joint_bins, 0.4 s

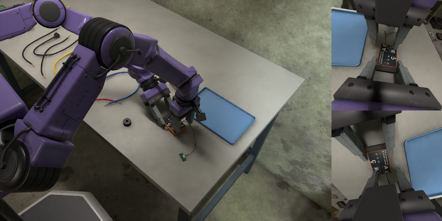R joints 127 -11 -6 88 30 -47 -85, 550 -222 839, 0 0 -100, 100 -3 0, 51. L joints 101 -10 32 63 47 -38 80, 539 -158 824, -2 -77 -64, -100 3 0, 54. Torso joints 724. Camera 65 -636 1666, 44 46 -77, 74 -67 2

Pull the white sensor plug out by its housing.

127 128 128 128 128 129 128 139 128 128 128 128 128 128 128 120 128
